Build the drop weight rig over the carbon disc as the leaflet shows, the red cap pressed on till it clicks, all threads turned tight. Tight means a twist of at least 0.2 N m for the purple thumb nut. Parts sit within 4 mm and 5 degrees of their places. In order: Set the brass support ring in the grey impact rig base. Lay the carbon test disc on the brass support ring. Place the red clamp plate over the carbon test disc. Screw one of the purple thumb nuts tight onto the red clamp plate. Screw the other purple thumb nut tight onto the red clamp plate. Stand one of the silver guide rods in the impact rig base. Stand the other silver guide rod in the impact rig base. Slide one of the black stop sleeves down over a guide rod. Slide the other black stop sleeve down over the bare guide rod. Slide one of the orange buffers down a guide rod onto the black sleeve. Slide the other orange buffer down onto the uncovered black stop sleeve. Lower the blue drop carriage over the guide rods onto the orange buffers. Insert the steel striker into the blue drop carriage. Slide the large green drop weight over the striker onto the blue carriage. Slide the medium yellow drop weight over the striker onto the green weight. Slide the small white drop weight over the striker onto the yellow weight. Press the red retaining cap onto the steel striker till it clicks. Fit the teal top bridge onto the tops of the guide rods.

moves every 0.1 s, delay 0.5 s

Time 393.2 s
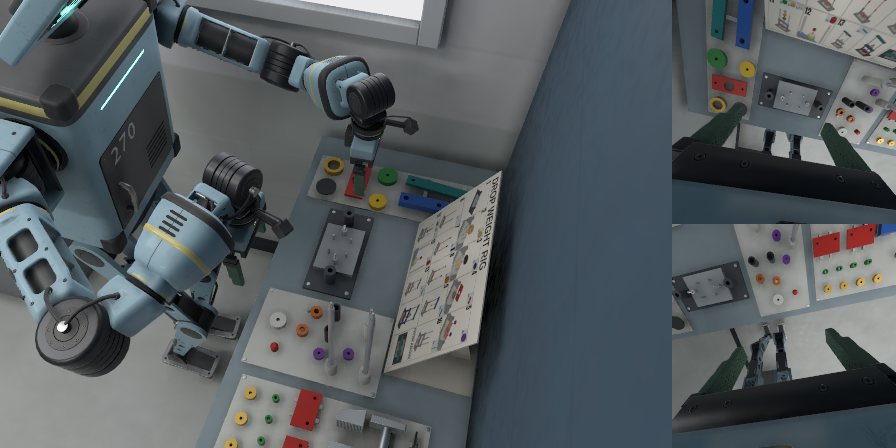C554 R461719385500600499475499403110e413681325 L517731446500600500476500403110e472704500

B510462503
B510463502
B510464502
B509465502
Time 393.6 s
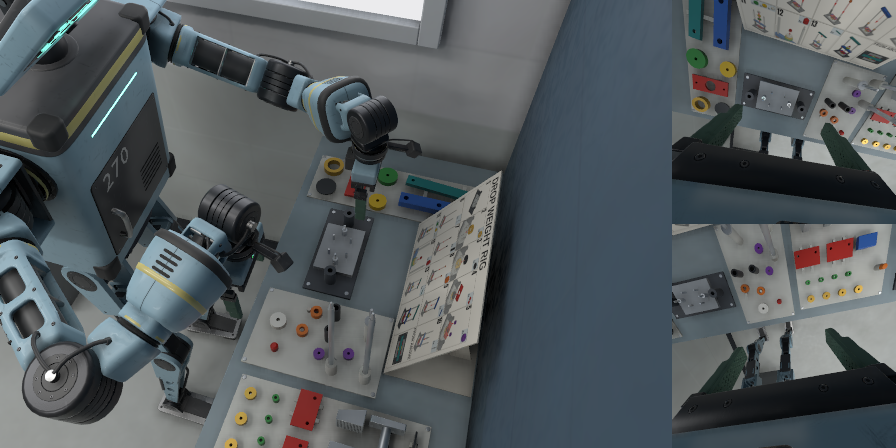C554 R462719370500600499476500403110e414681312 L517731432500600500476500403110e472704487

B508467503
B508469502
B508471502
B507474502
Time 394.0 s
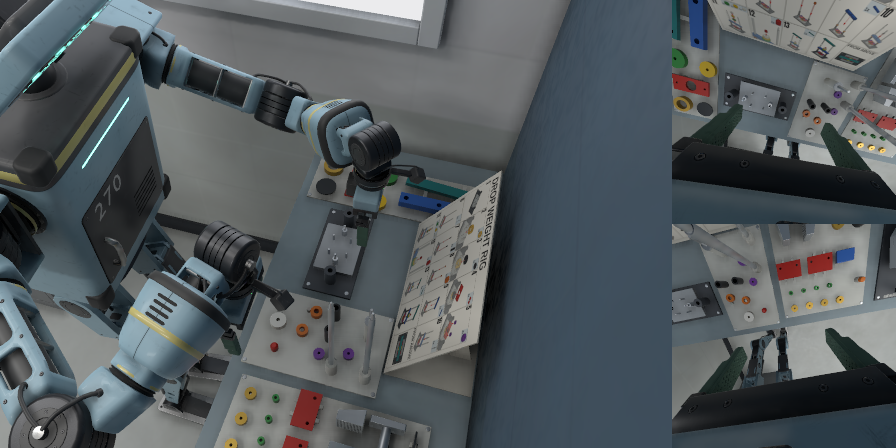C554 R463719354500600500477500403110e415681295 L518731416500600501477500403110e472704471

B506478502
B505481501
B504485501
B502488501
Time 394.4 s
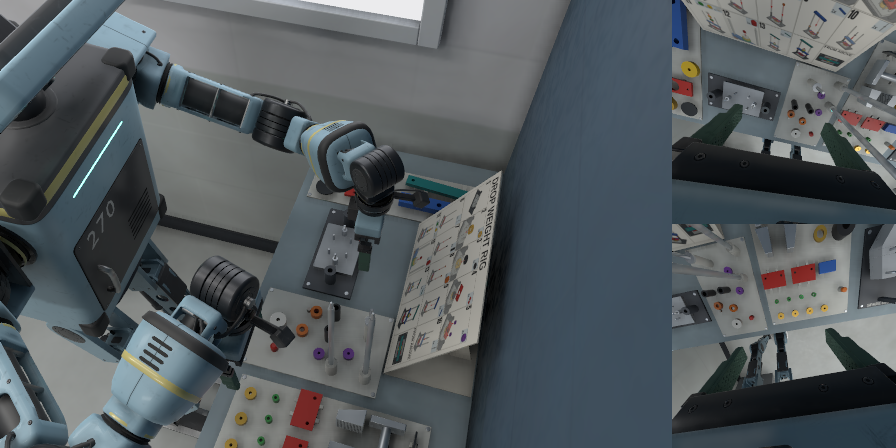C554 R463719338500600500477500403110e417681277 L518731400500600501478500402110e472704454

B502492500
hold
hold
hold
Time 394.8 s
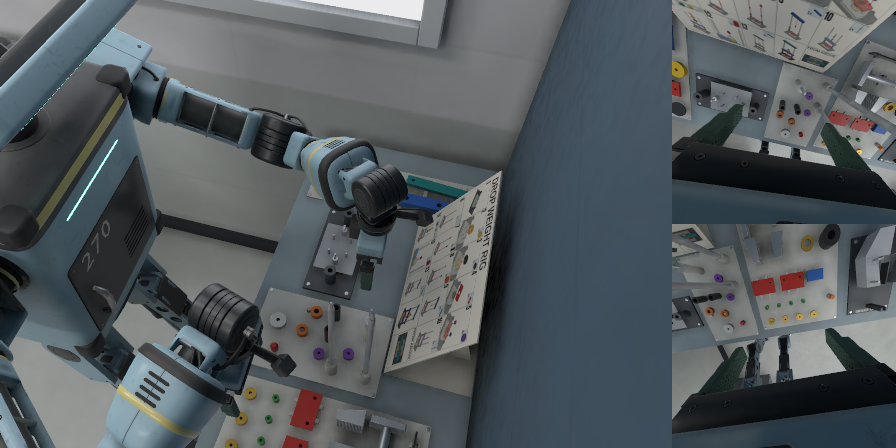C554 R464719328500600500478500403110e418681269 L519731391500600501478500402110e472704445

hold
hold
hold
hold
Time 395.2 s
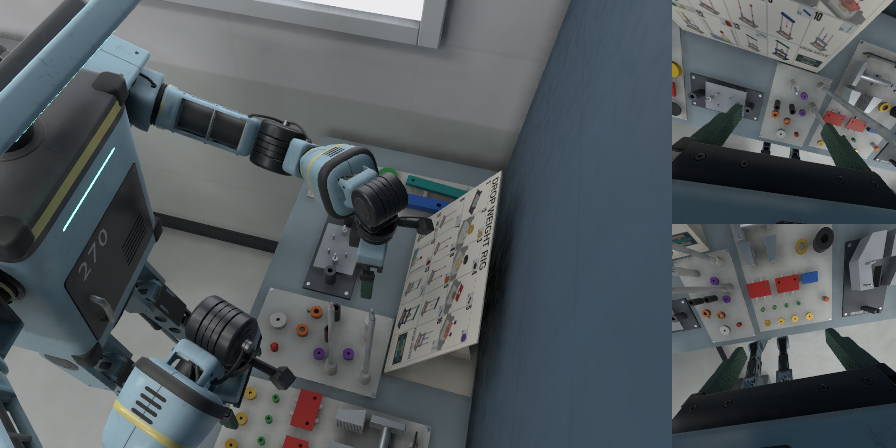C554 R464719325500600500478500403110e418681267 L519731388500600501478501402110e472704443

hold
L499503508500502500500e501501511
L497508518500504500500e502502524
L496514530500507500500e502503540
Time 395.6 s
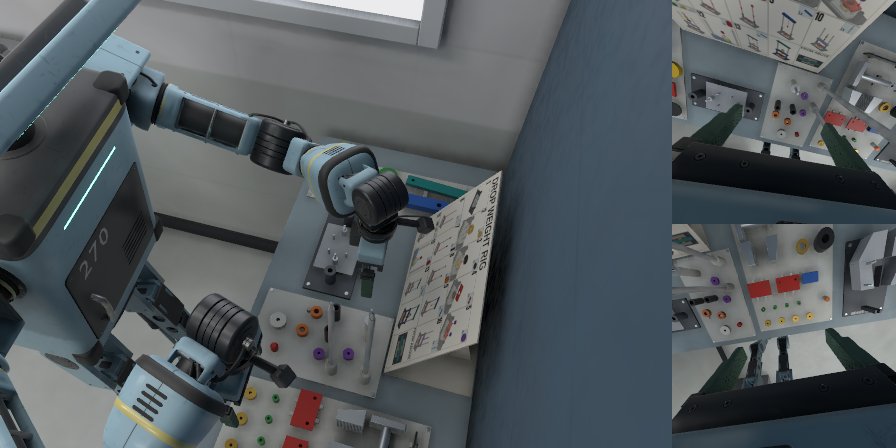C554 R464719326500600499478500403110e418681267 L519731389500600500478500402110e472704443

L495518540500510500460e501500552
L494521546500512500460e499496559
L493521548500513500462e495492559
L492522549500514501500e490497553
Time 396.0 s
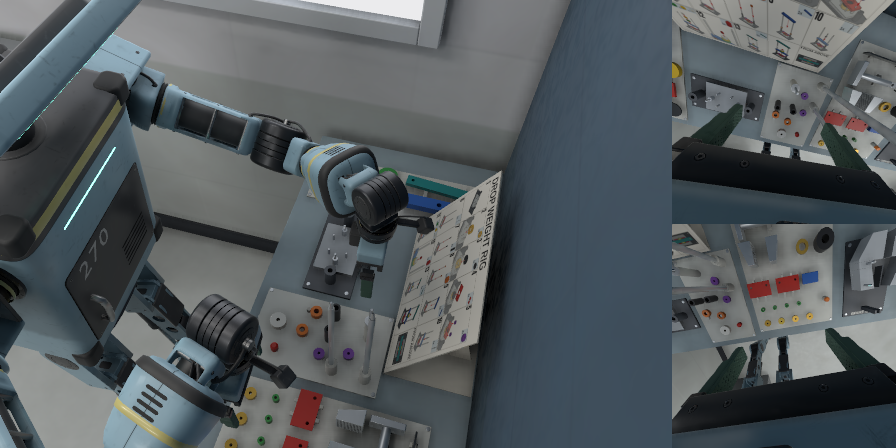C554 R464719326500600500478500403110e418681267 L518731390500600500477500403110e472704445

L492522549500514501500
L493523549500514501500
L494523549500515500500
L493522549500515500500
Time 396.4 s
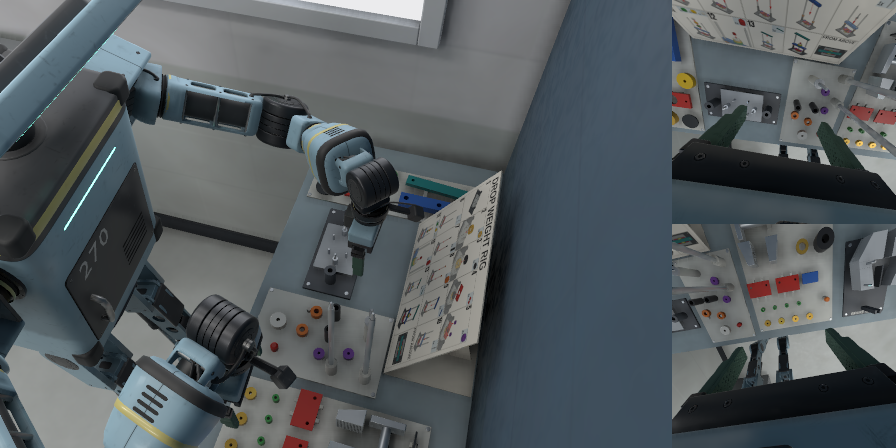C554 R464719326500600500478500403110e418681267 L516740408501600501462501407085e472703472

L493522549500516500500
L493522548500516500500
L493523548500516500500
L493523549500516500500
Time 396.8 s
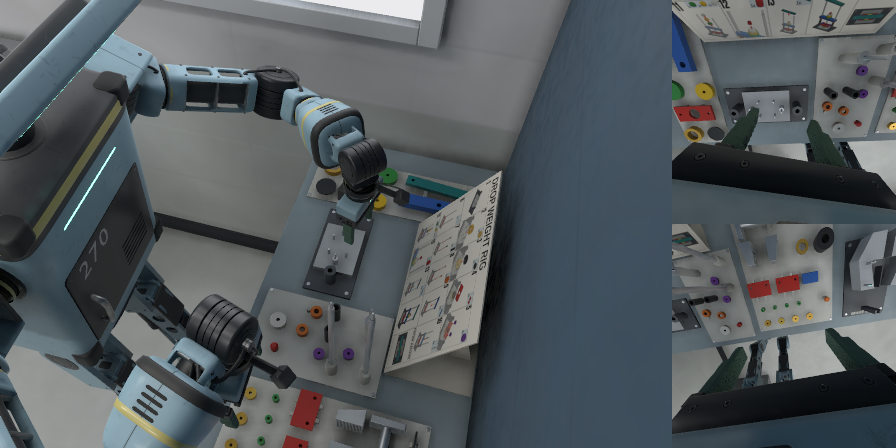C554 R464719326500600500478500403110e418681267 L513748426500600501446500416068e467704487

L493522548500516500500
L493522549500516500500
L493522548500516500500
L493522549500516500500
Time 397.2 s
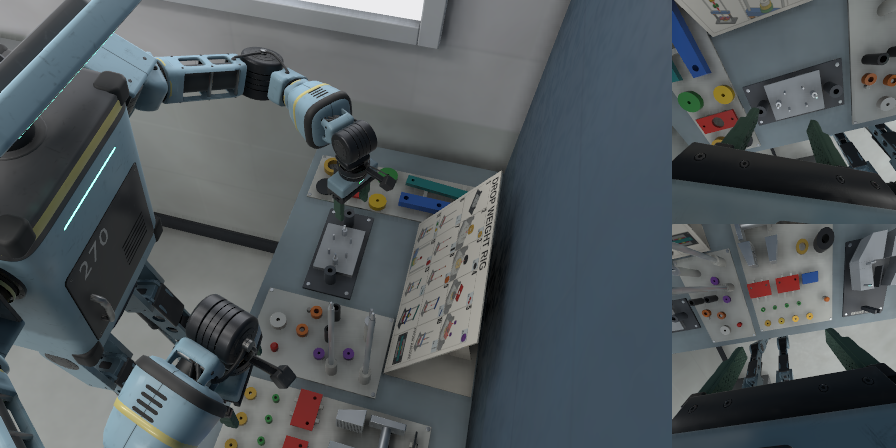C554 R464719326500600500478500403110e418681267 L509759450500600500426500433068e454705507

L493522549500516500500
L493522548501516500500
L493522549501515500500
L493521546500514500500
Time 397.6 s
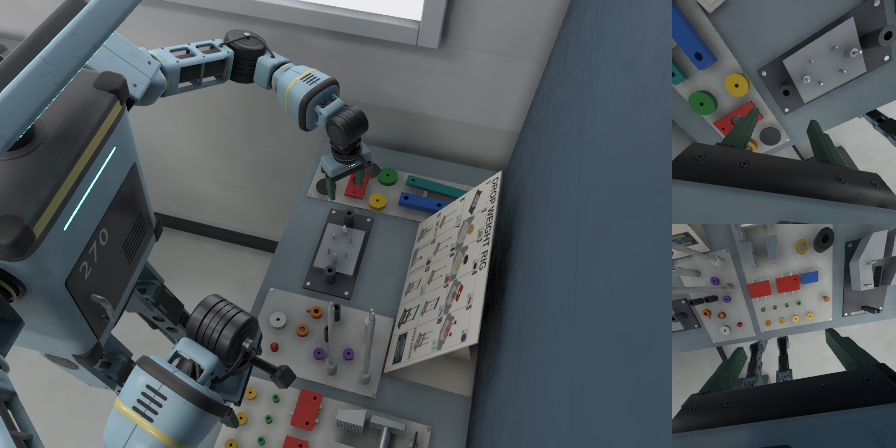C554 R464719326500600500478500403110e418681267 L507768468500600500413500450068e446703515

L494518541500512500500
L495514531500509500500
L497509521500506499500
L499505509
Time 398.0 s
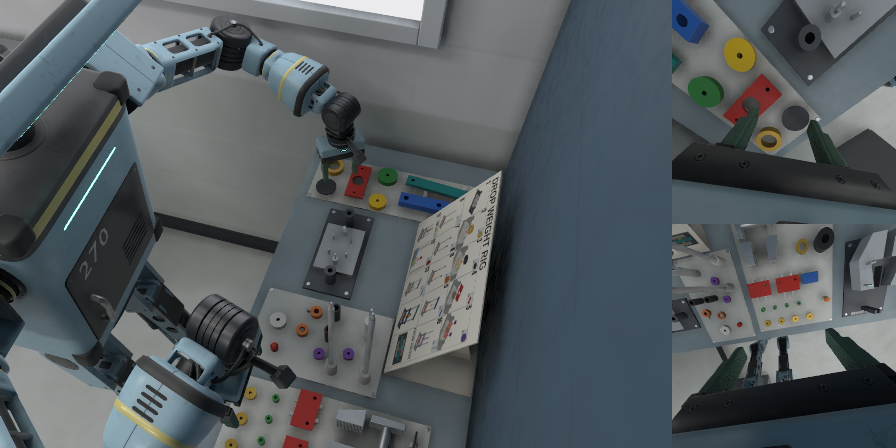C554 R464719326500600500478500403110e418681267 L503778492500600500403500475068e436700524

hold
L500500500
hold
hold
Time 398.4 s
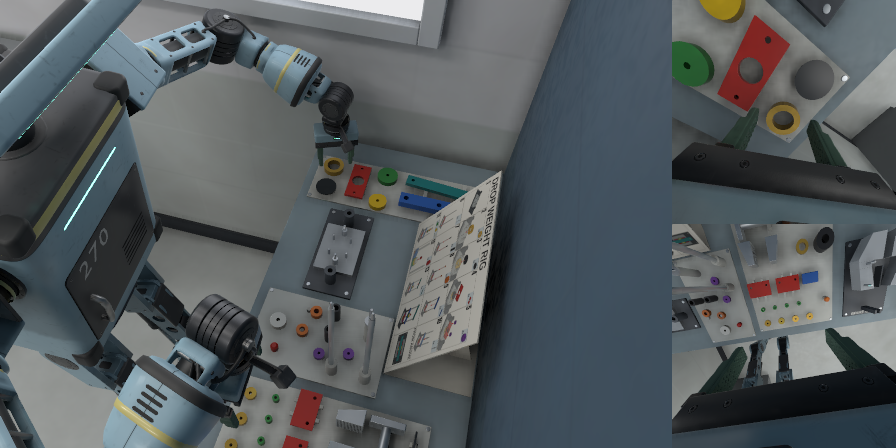C554 R464719326500600500478500403110e418681267 L501785507499600500401499490068e433699526

L499505500
L499510500
L498515500500500501500
L499517500
L499515500
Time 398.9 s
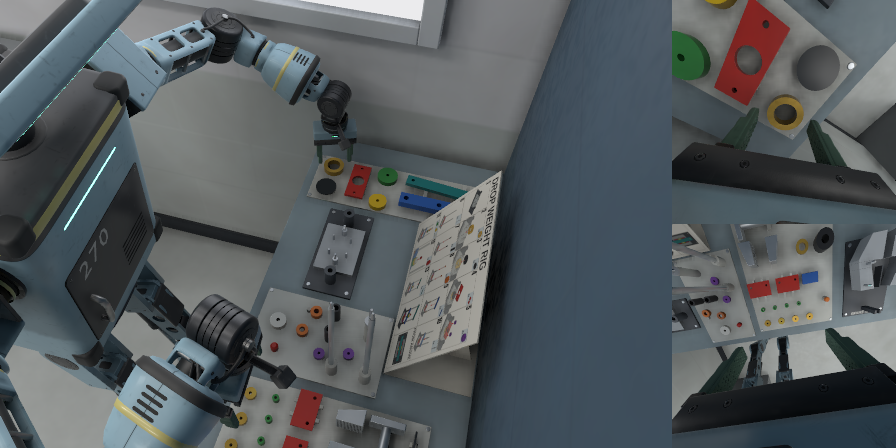C554 R464719326500600499478500403110e418681267 L500786509500600500400500492068e433699527

L500510500
L500505500
hold
hold
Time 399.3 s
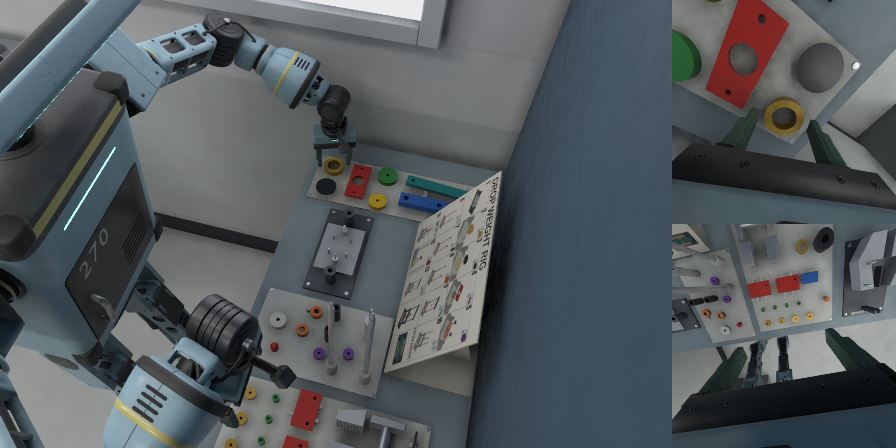C554 R464719326500600499478500403110e418681267 L500791509499600500400499492068e433700526

L500500500500500500477
hold
hold
hold
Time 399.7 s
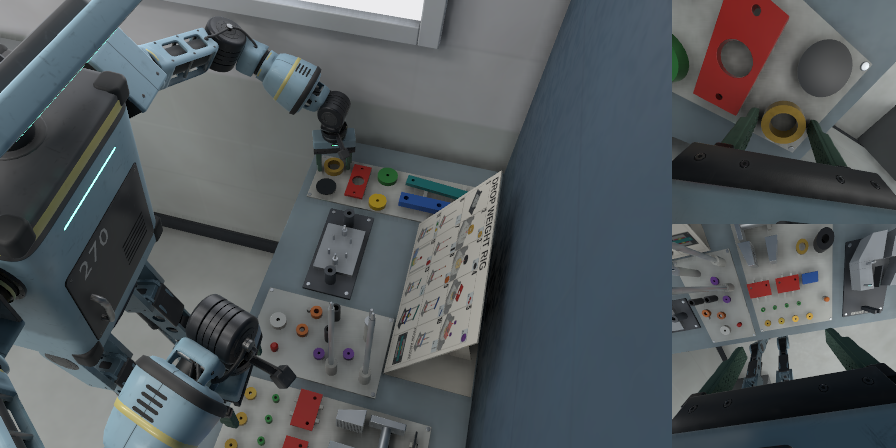C554 R464719326500600499478500402110e418681267 L500795509499600500400499492068e434703524

L500498500
L501492499
L501484496500500500490
L501480486
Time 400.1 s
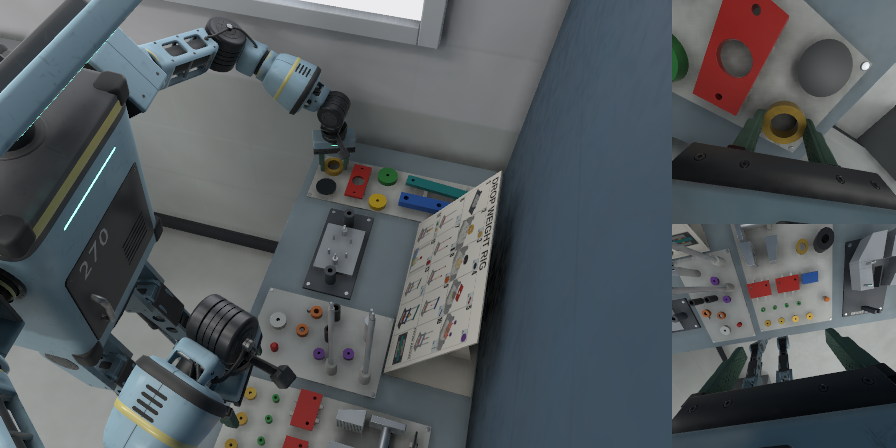C554 R464719326500600499478500403110e418681267 L500795509499600500400499492052e434703524

L501478474
L502477462
L503476454
L503477450e514501491
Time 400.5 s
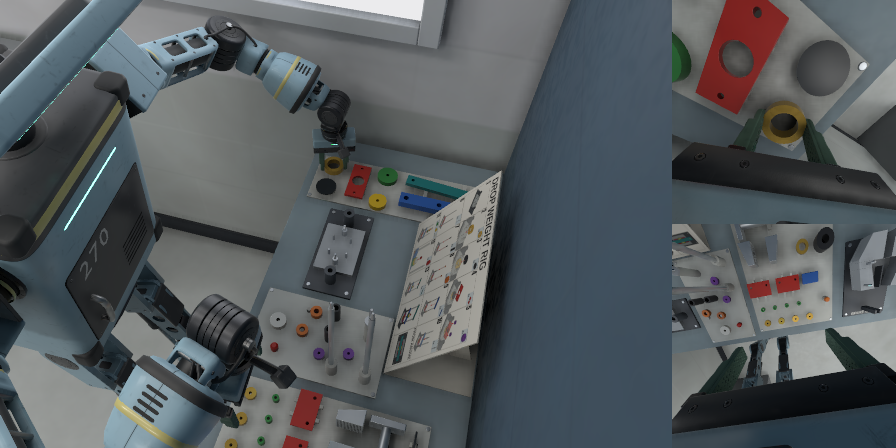C554 R464719326500600499478500403110e418681267 L500792509499600500400499492052e434701525

L504479449500500500500
L504483449
L503487447
L504492446
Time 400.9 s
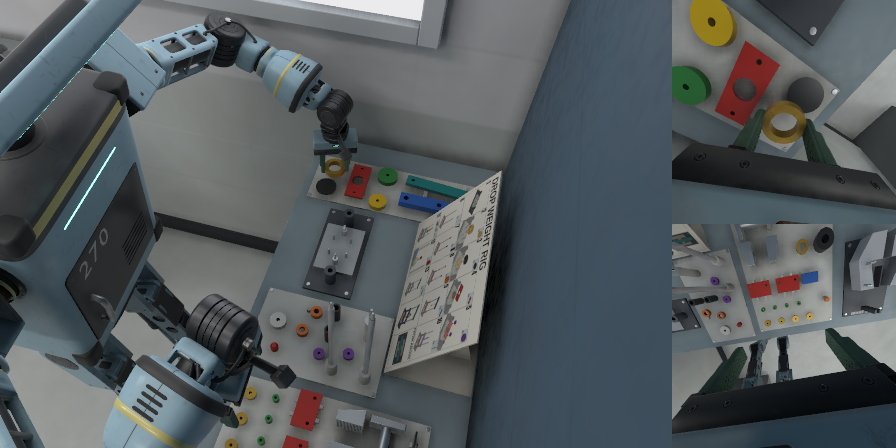C554 R464719326500600499478500403110e418681267 L500783497500600500400500492051e434700525

L503497446
L502502446
L502506448
L501515457
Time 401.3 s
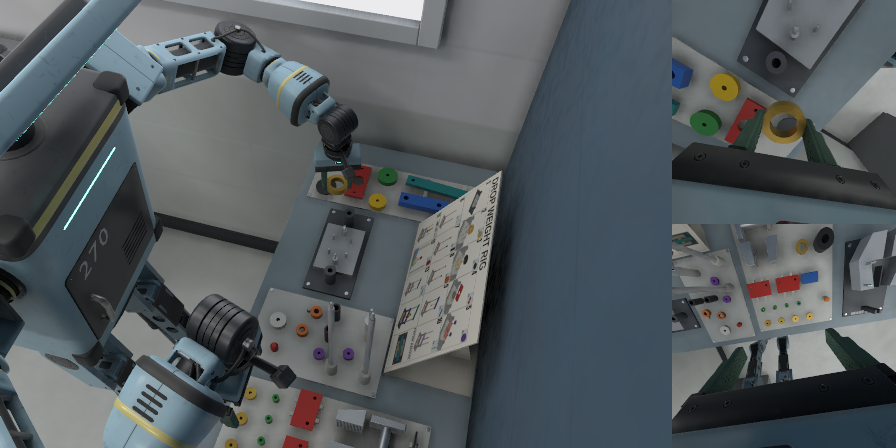C554 R464719326500600499478499403110e418681267 L502775475500600500400500492051e441702520

L500522470
L500523484
L500518494
L500510499
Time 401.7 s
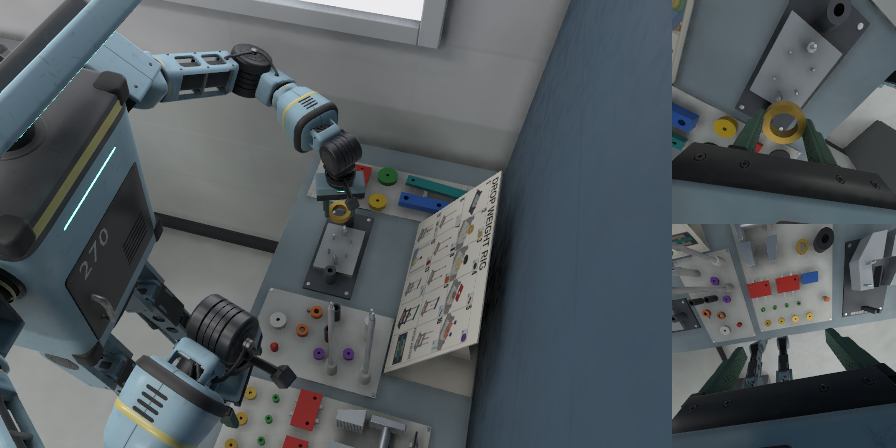C554 R464719326500600499478499403110e418681267 L503775451499600500400499492051e450709508

hold
hold
hold
hold
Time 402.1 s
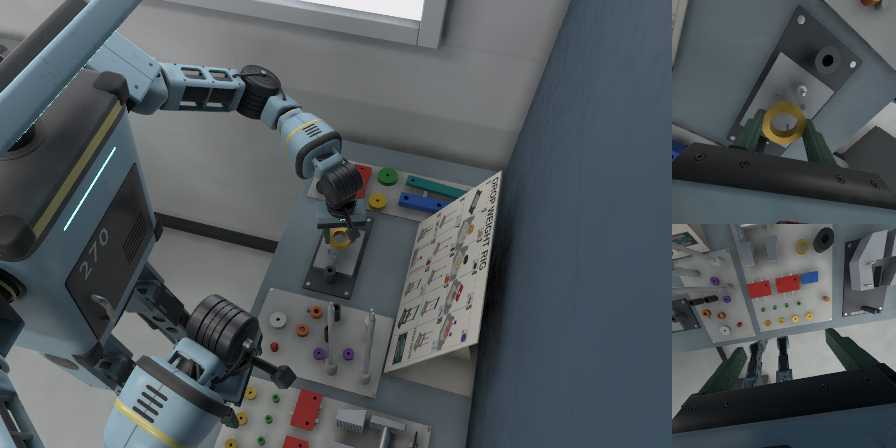C554 R464719326500600499478500402110e418681267 L504784440499600501400499492051e455716498

L500500500
L500501500
L500503500
L500504501
L500505501
L500505500
L499505500
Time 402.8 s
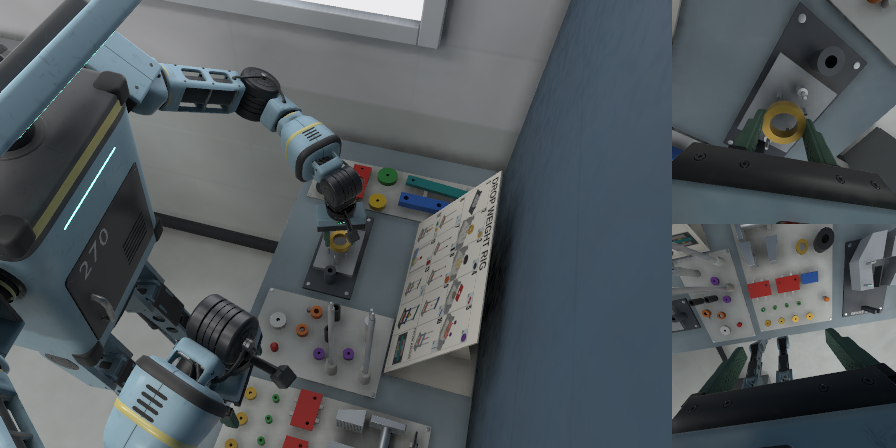C554 R464719326500600499478500403110e418681267 L504785440500600500400500492051e454717497

L499505500
L500506500
L500506500
L500505500e502499499
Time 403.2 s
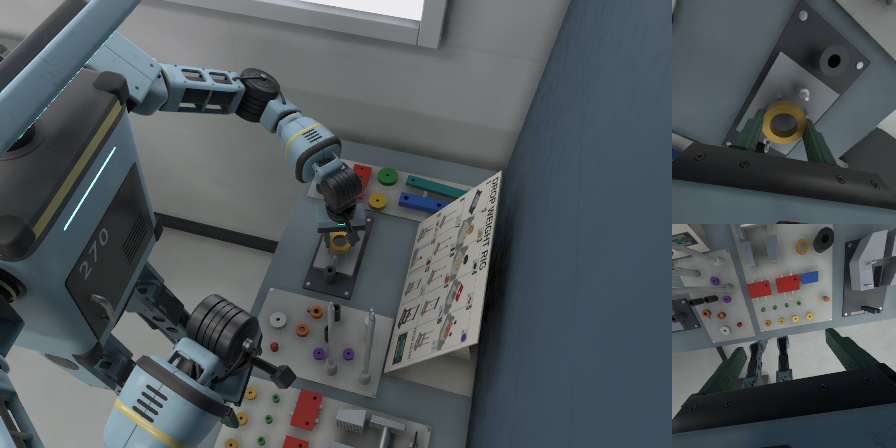C554 R464719326500600499478500403110e418681267 L504787440500600500400500492051e454718497

L500505500
L500503500
L500502500
hold
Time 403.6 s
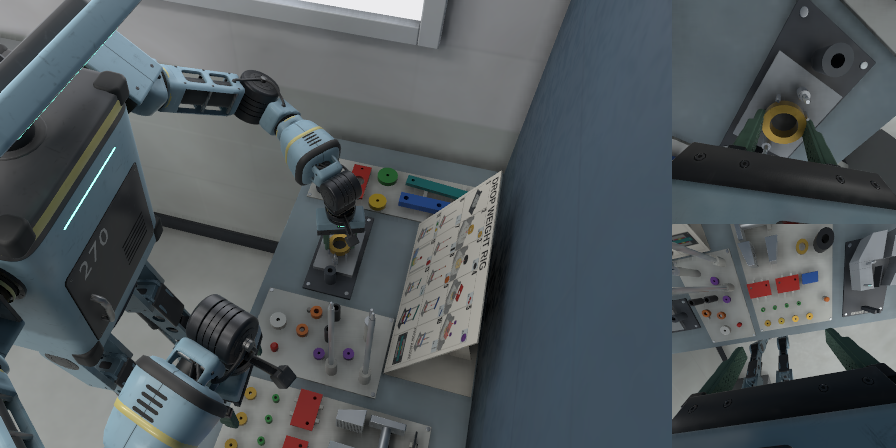C554 R464719326500600499478500403110e418681267 L503790440499600500400500492051e454719496

hold
L500500500
hold
hold
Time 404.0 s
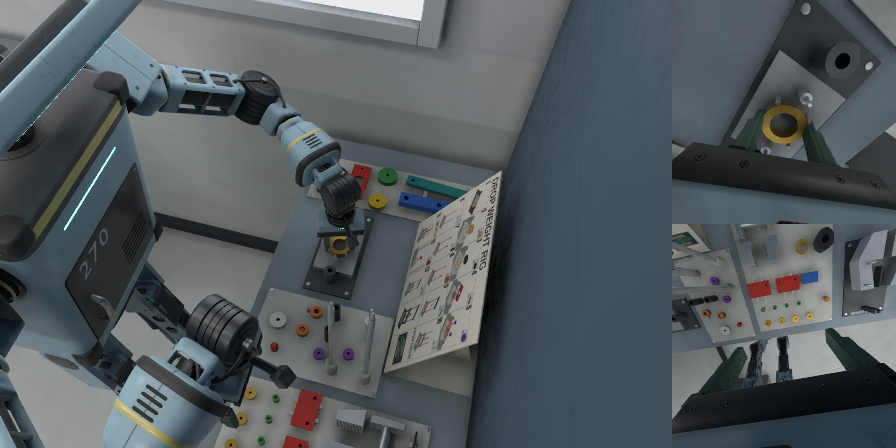C554 R464719326500600499478500403110e418681267 L503791440500600500400500492051e454718496

hold
hold
hold
L500500500500500500513
hold
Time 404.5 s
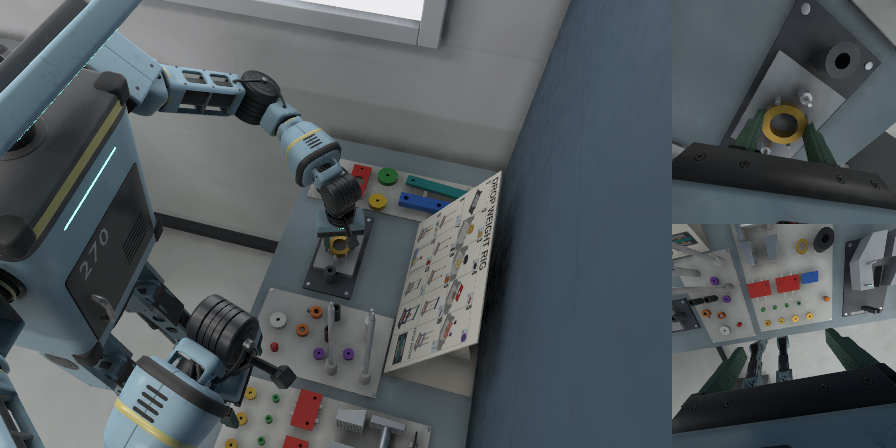C554 R464720326500600500478500403110e418681267 L503791440500600500400500492051e454718496

hold
hold
L500496500
L500488501
L499481508
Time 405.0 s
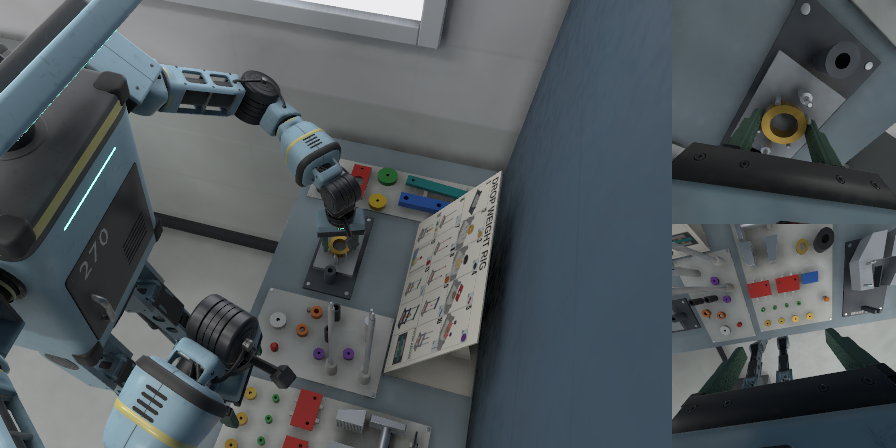C554 R464719326500600499478500403110e418681267 L503791440500600500400500492064e454718496

L497478520
L496477532
L494476542
L492481547500500500504
L491491551
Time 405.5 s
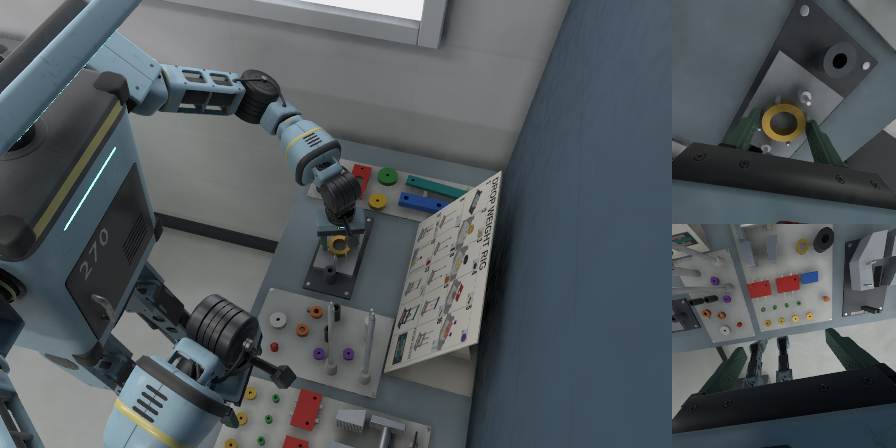C554 R464719326500600500478500403110e418681267 L503788441500600500400500492064e454717498

L491503551
L491514550
L491522547
L492524543
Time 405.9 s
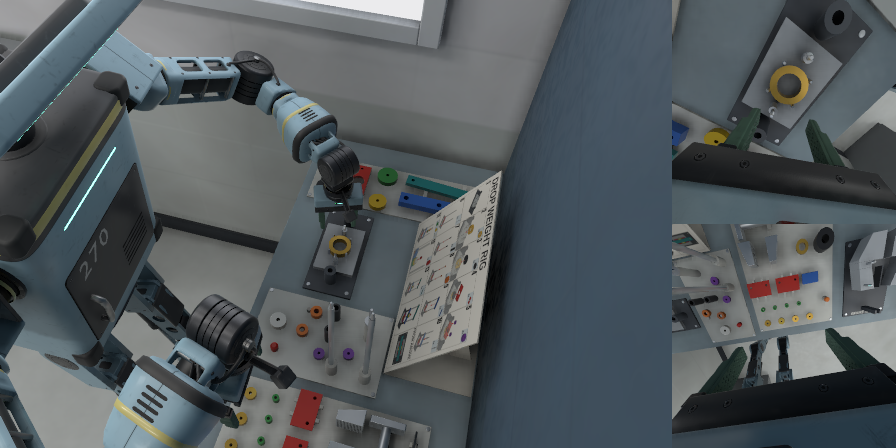C554 R464719326500600500478500403110e418681267 L501778456500600500400500492064e447709512

L493521535
L495515524
L497509514
hold
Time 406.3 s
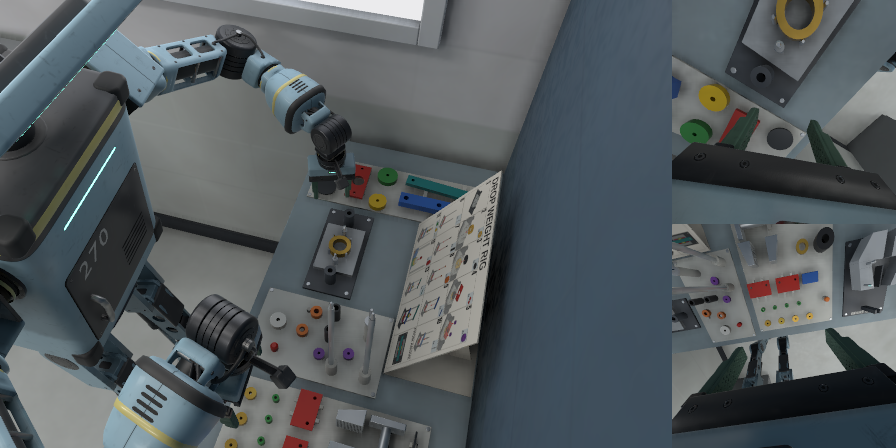C554 R464719326500600500478500403110e418681267 L498779475500600500400500492068e440704520

hold
hold
L500500500
hold
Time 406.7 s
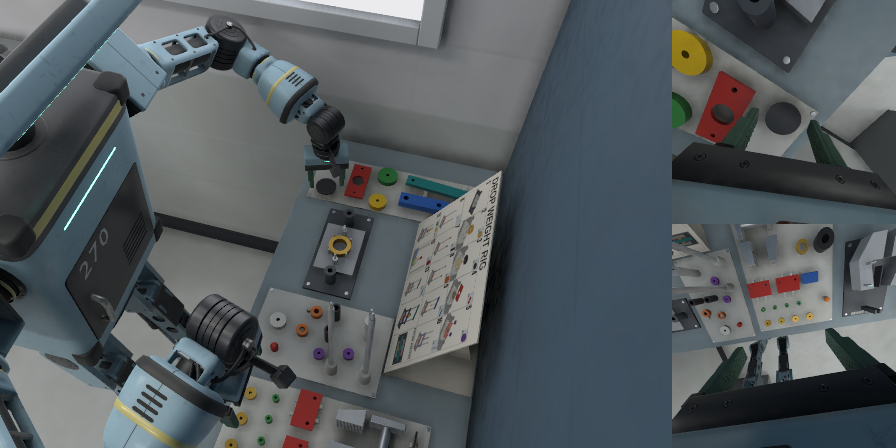C554 R464719326500600500478500403110e418681267 L495789490500600500400500492068e434702525

hold
L500505500
L500510499
L500511499
L500508500
L500505500
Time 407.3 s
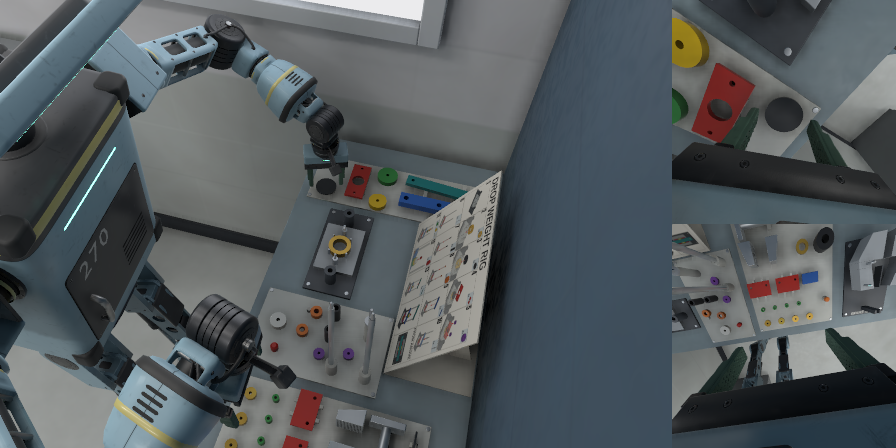C554 R464719326500600499478500403110e418681267 L494789491500600500400500492068e434702525

hold
L500500500
L500500500500500501472
hold
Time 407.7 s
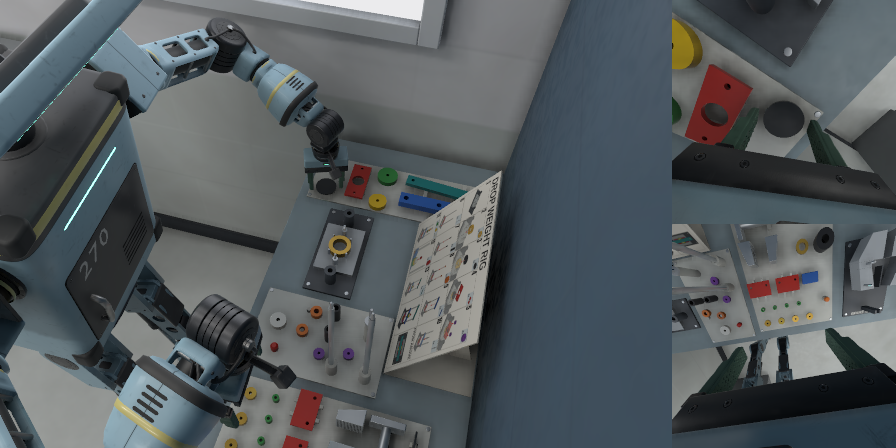C554 R464719326500600499478500403110e418681267 L495793491500600500400500492068e434704524

hold
hold
L500498500
L500492499
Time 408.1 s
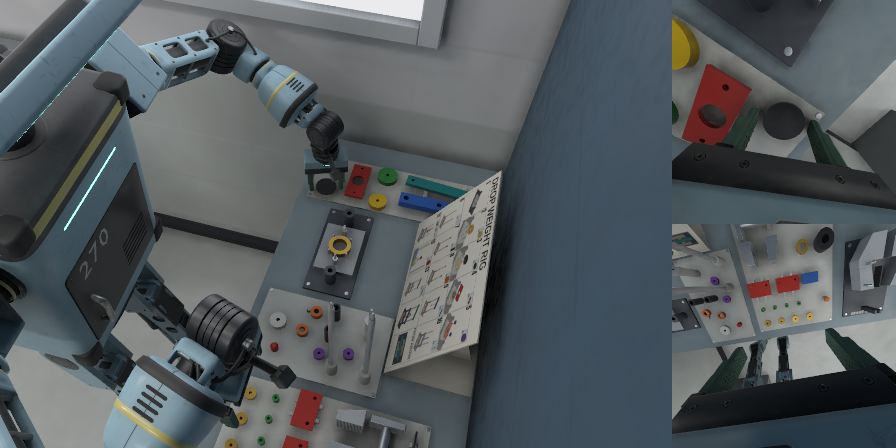C554 R464719326500600499478500402110e418681267 L494793491499600500400499492064e434704524

L500485497
L501482488
L502481477
L503479464e512500493
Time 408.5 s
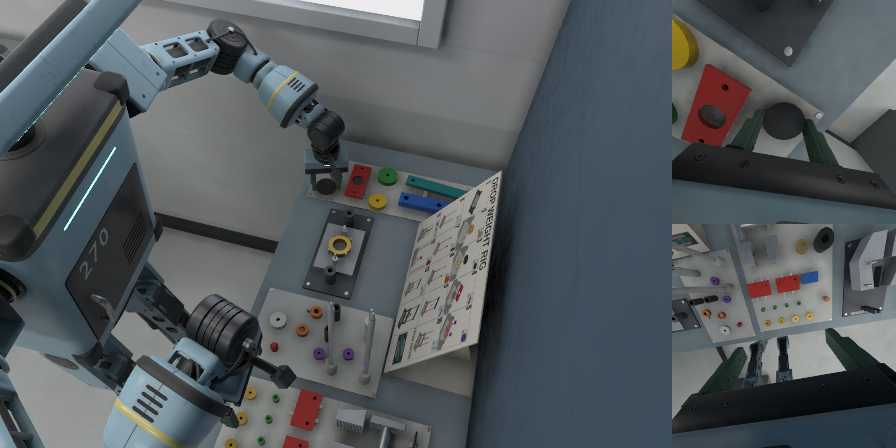C554 R464719326500600499478500403110e418681267 L494793491499600500400499492055e434704524

L504477457
L504477453
L505479452
L508486451
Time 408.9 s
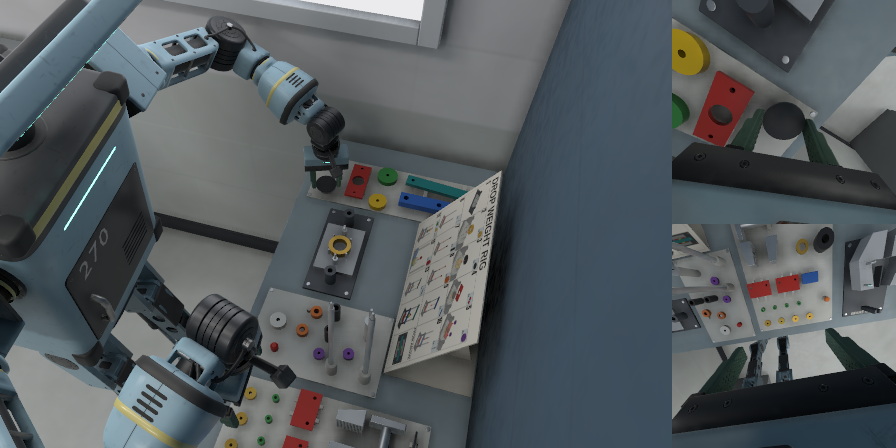C554 R464719326500600499478500403110e418681267 L495787487499600500400499492055e434702524

L510494450
L511504452
L511511456
L509517468
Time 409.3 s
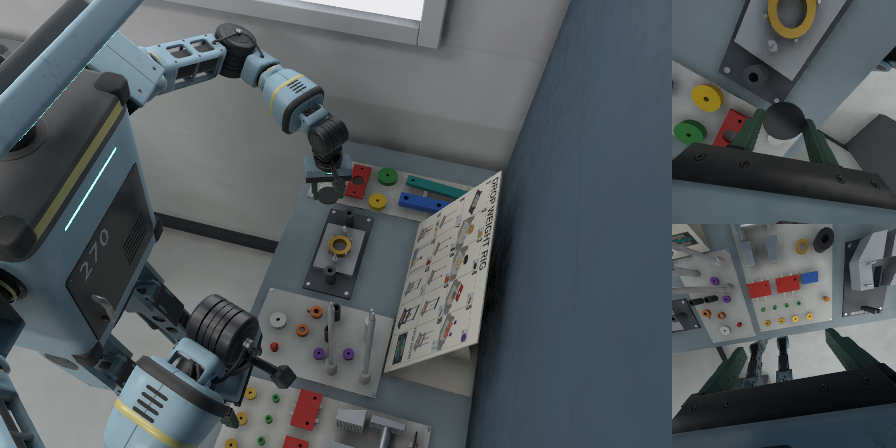C554 R464719326500600499478500403110e418681267 L497777466499600501400499492055e443705518

L507519480
L505520490
L503517495
L501510499
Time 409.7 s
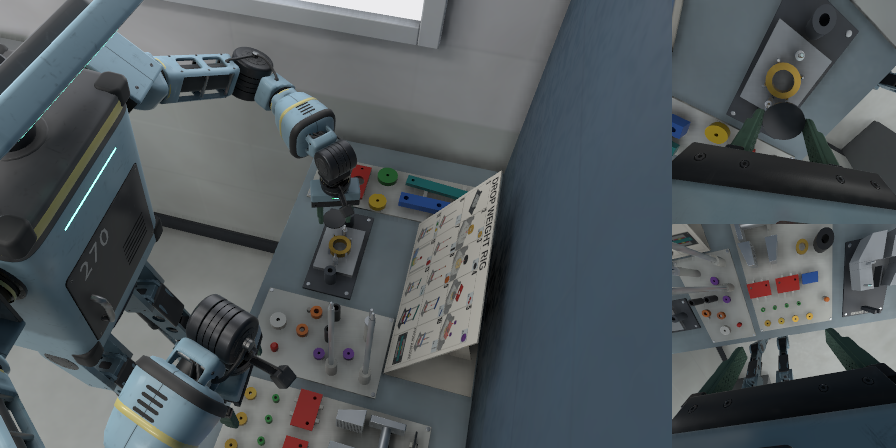C554 R464719326500600499478499403110e418681267 L501777448499600501400499492055e451711508

hold
hold
hold
hold
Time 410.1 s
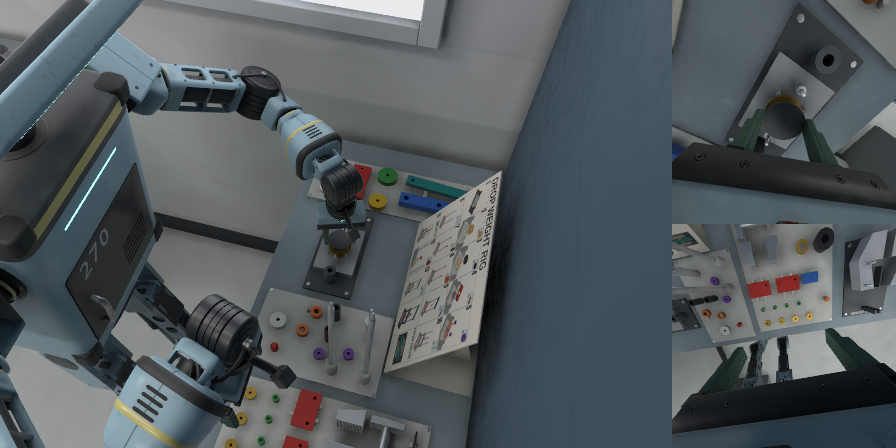C554 R464719326500600499478500402110e418681267 L504785440499600501400499492054e455717497

L500501500
L500502500
L500503500
L500504500
L500506500
L500506500500499499500
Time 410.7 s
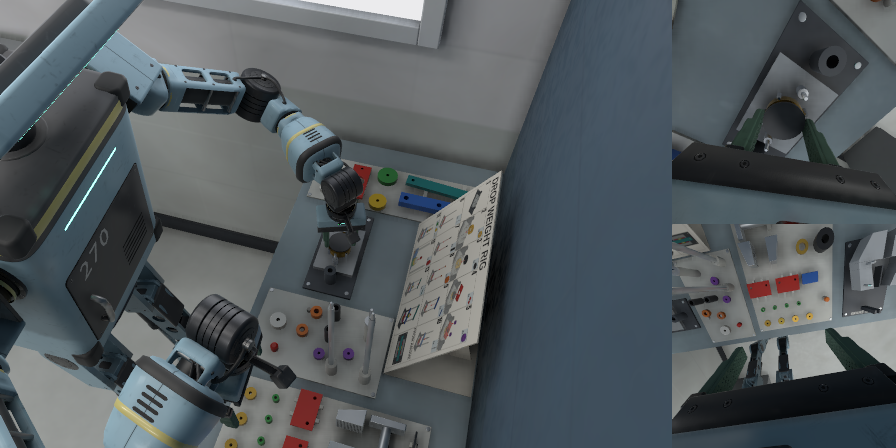C554 R464719326500600499478500403110e418681267 L504786440499600501400499492054e455717497

L499505500
L500500500500500500500
hold
hold
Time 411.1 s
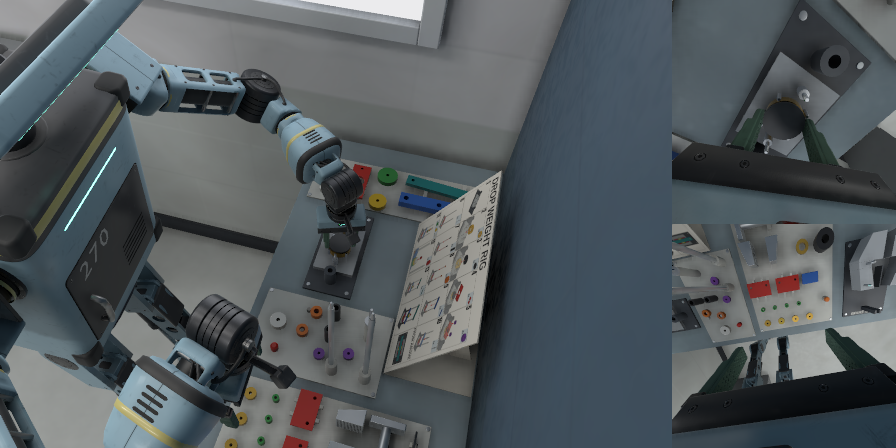C554 R464719326500600499478500403110e418681267 L504787440499600501400499492054e455718497

hold
hold
hold
L500500500500500500510
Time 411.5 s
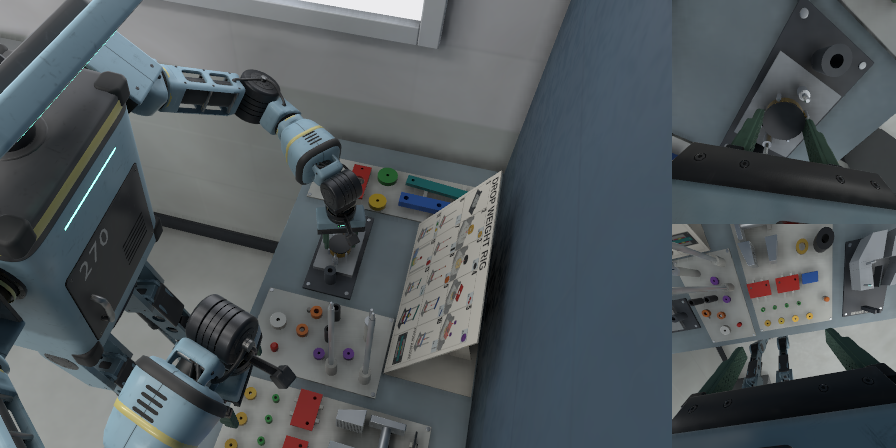C554 R464720326500600500478500403110e418681267 L504788440499600501400499492054e454718497

hold
hold
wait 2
L500494502
L501487505
